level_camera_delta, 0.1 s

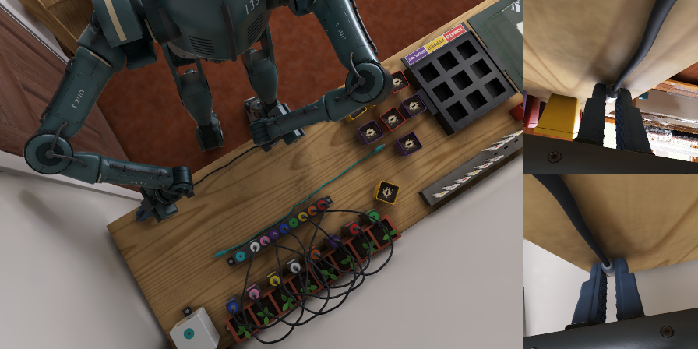R -328 1025 34, -66 63 -41, 53 0 -85, 10. L 157 1025 333, 64 65 40, -53 0 85, 11. Base. Camera 1040, 2 99 15, 100 -2 0

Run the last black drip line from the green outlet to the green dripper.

R503489501502501497490 L499490498499499503489
